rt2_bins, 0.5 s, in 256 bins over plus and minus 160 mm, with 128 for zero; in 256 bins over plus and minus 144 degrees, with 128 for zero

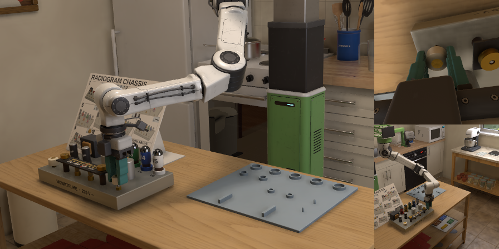R 879 16 79, 0 0 -100, -2 -100 0, 31. Base. Camera 1753 1078 608, -71 -65 -27, -66 75 -5

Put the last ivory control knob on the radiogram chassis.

0 127 128 110 128 128 128 198 128 128 128
